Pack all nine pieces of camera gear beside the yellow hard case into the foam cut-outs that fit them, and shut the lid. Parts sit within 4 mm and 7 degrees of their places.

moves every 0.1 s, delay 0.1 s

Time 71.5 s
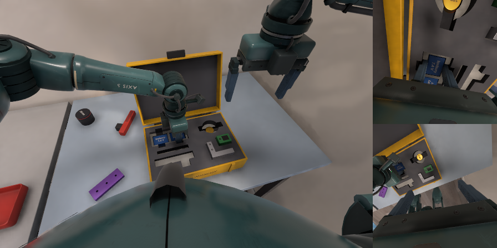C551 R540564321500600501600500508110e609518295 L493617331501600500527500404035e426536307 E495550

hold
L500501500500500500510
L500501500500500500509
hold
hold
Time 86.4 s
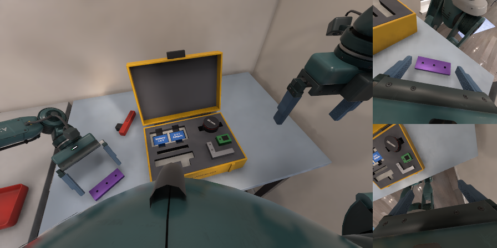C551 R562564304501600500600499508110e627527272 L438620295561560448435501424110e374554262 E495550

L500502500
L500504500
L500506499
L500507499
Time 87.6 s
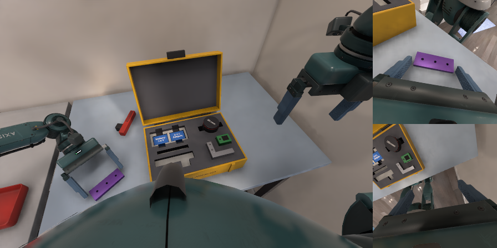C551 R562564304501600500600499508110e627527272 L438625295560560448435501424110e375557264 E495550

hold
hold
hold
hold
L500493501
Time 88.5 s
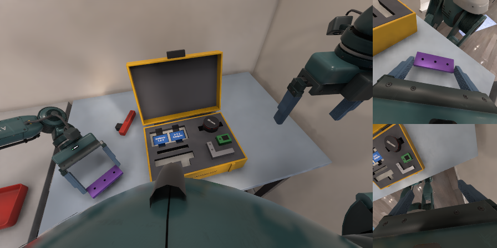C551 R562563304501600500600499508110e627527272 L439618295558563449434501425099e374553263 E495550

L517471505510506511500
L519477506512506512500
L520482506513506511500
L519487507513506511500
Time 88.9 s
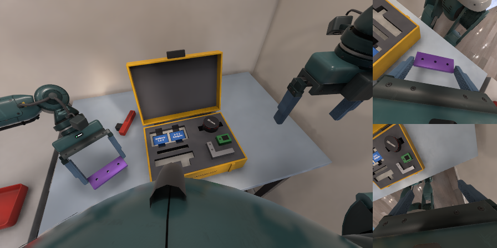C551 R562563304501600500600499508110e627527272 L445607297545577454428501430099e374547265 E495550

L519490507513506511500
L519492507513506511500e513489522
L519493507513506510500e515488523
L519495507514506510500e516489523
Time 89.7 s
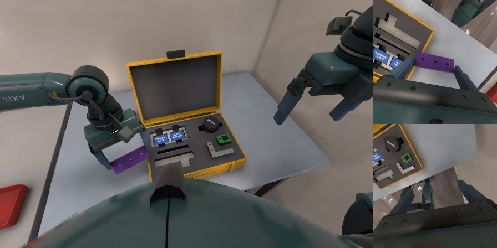C551 R562564304501600500600499508110e627527272 L463601303509599488416501446099e386539283 E495550

L520497508515506508500
L520497508515506508500
L520496508515507508500
L521496509516507507500
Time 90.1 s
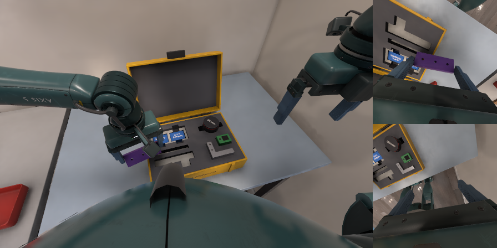C551 R562564304501600500600499508110e627527272 L471600306496599510411501454099e397535293 E495550

L521496509516506507500
L521496508516506507500
L522495508516507506500
L522496508516507506500
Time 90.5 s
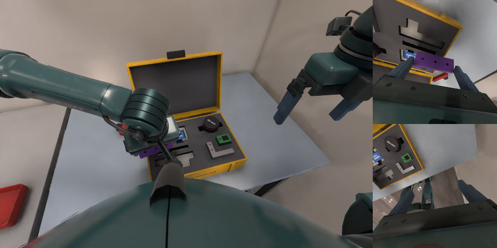C551 R562564304501600500600499508110e627527272 L479598310488595530408501462099e412532302 E495550

L521498509516506506500
L519503508514505505500
L516508505511504503500
L510513503507503501500
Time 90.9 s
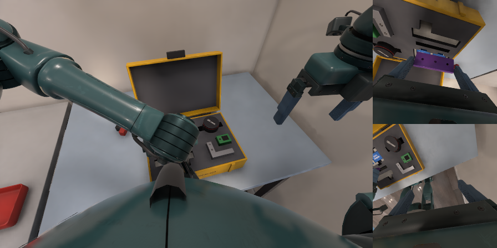C551 R562564304501600500600499508110e627527272 L489598313484583554404500471099e428530307 E495550

L504514501503502501500
L501511500
L500507500500500500500
L500504500
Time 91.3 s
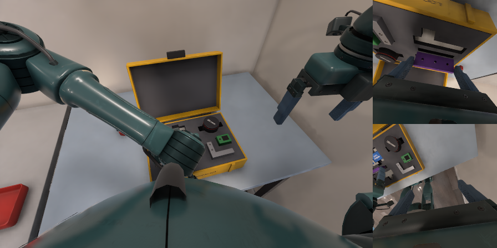C551 R562564304501600500600499508110e627527272 L491604314484580558404500473099e434533308 E495550

hold
hold
L500500500
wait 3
L500502500
L500505500501500501500
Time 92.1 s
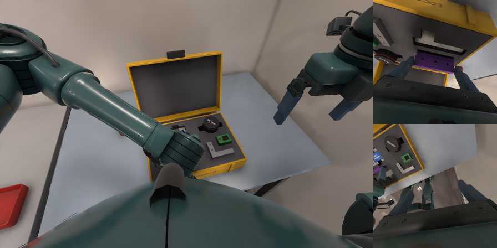C551 R562564304501600500600499508110e627527272 L491604314484580558404501473099e434534308 E495550

L500506500
L500506500
L500511500
L500516500
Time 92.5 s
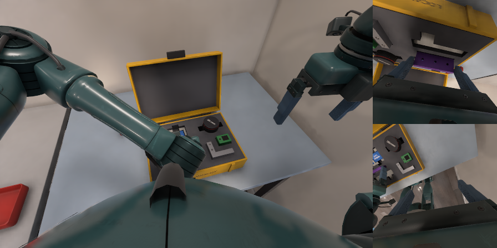C551 R562564304501600500600499508110e627527272 L491606314484579559404500473099e435535308 E495550

L500517500
L499514502497500499500
hold
hold
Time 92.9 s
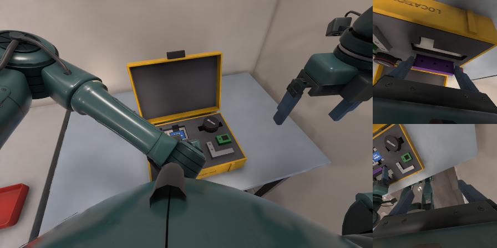C551 R562564304501600501600499508110e627527273 L491608314484578560404501473100e436536309 E495550

L498511503
hold
L498510503
L499505502499500500500
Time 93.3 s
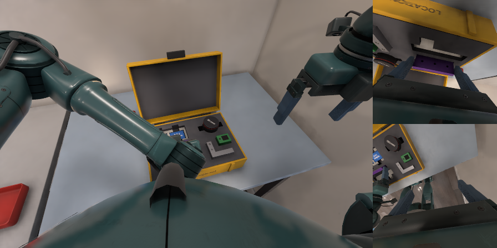C551 R562564304501600501600499508110e627527273 L491608314484578560404501473099e436536309 E495550

L500499501
L500497501495500499500
L499495501491500498500
L499493501490500497500
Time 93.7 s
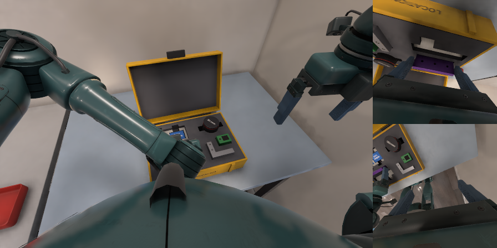C551 R562564304501600500600499508110e627527272 L491607313484580558404501473099e435536308 E495550

L499494501490500497500
hold
L500500500498500500500
L500501500
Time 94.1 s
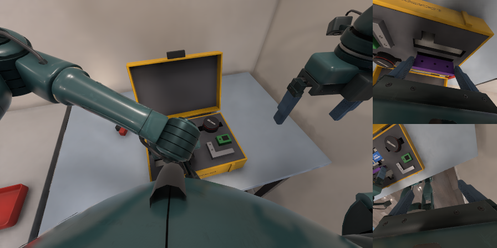C551 R562564304501600500600499508110e627527272 L491605314488587547404501473099e429534307 E495550

L500501500
hold
hold
hold
L500501500499500499500
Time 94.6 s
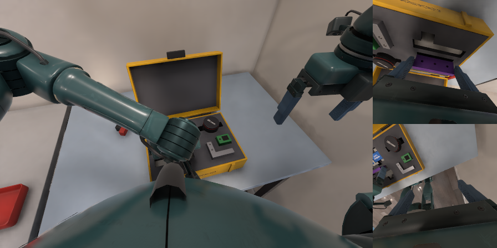C551 R562564304501600500600499508110e627527272 L491606314487587547404500473099e429534307 E495550

L500502500498500499500
L500503500
L500503499499500500500
L500504499
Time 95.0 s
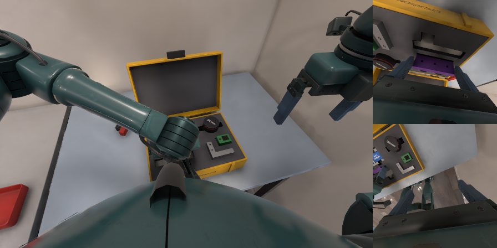C551 R562564304501600500600499508110e627527272 L491606314488588545404501473099e428535307 E495550

L500505500
hold
L500501500
hold
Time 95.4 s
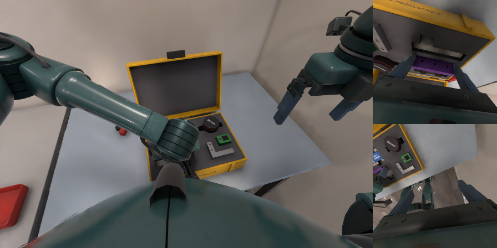C551 R562564304501600500600499508110e627527272 L491608314488589545404501473099e428536307 E495550

hold
L500503500
L500506500
L500507500
L500505500
L500504500
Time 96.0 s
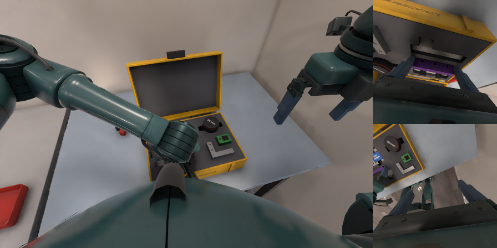C551 R562564304501600500600499508110e627527272 L491610314488589545404500473099e429537307 E495550

hold
L500501500
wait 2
L500501500500499500510
L500501500500499500509
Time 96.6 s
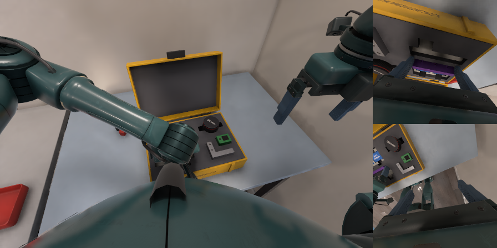C551 R562564304501600500600499508110e627527272 L491611314488589545404501473099e429538307 E495550

hold
hold
hold
hold
L500497500
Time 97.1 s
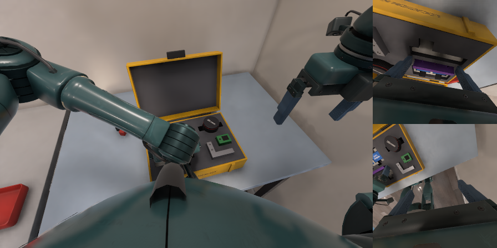C551 R562564304501600500600499508110e627527272 L491611314488589545404501472108e429538307 E495550

L500492500
L500487500
L498482501500501500460
L491474504498503499460
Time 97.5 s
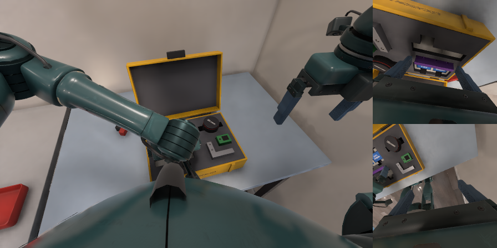C551 R562564304501600500600499508110e627527272 L491607314488589545404501472108e429536307 E495550

L482471507496504499460
L469481514493507499500
L458495520490510498500
L453503523489511498500
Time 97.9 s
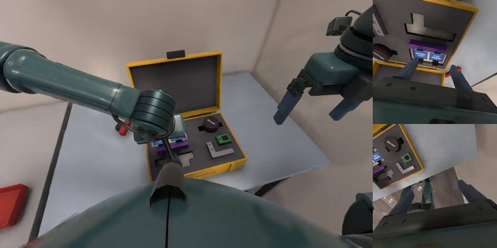C551 R562564304501600500600499508110e627527272 L481598318493592539402500481074e415529303 E495550

L452505524489511498500
L453506524488511499500
L454506525488511500500
L455507527489511501500
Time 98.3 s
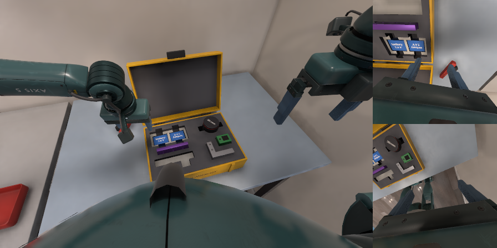C551 R562564304501600500600499508110e627527272 L461600328500597523400501497066e394530290 E495550

L456510528489511501500
L459515530489510501500
L465521530490509501500
L476526525493506501500
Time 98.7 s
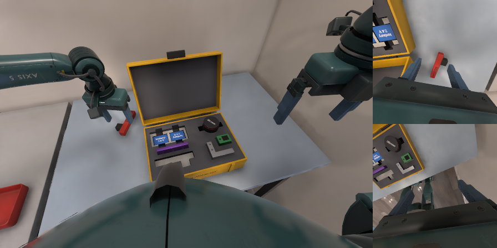C551 R562564304501600500600499508110e627527272 L443605341502600507401501511066e388533286 E495550

L486528517496503501500
L495524510498502501500
L499518505
L501511502
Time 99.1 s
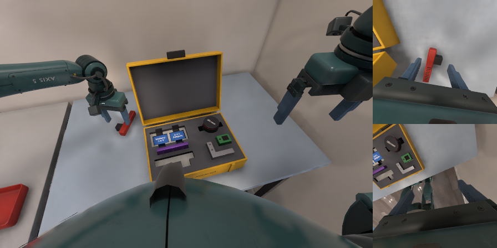C551 R562564304501600500600499508110e627527272 L437616347501600500401501516066e392539289 E495550

L500507500
L500503500
hold
hold
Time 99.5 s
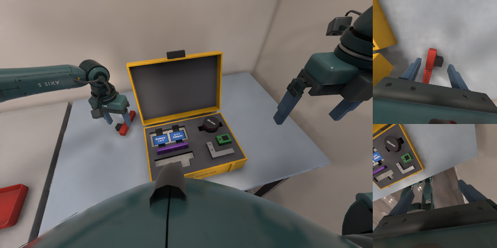C551 R562564304501600500600499508110e627527272 L437618348501600501401501516066e393541290 E495550

L500505499
L500509499e503501503
L500512499
L500512500
L500510500
